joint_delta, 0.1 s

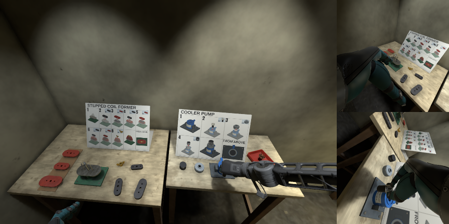R joints 62 107 -107 118 -6 -10 44, 367 -531 100, 31 -41 -86, 80 60 0, 8, tips 15 29 124, 16 59 126, 7 44 66, -10 41 58. L joints 27 25 -38 139 12 -94 87, 460 38 330, 26 -57 -78, -93 -36 -4, 96, tips 15 12 123, 21 -106 124, 4 -106 125, -13 -107 122. Torso joints 421. Base. Camera 228 -53 798, 62 -48 -62, -61 -79 0

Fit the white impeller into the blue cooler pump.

R357520655489575580434492t501505499i501495499r500502500 L501499500499500500500500 B500500500
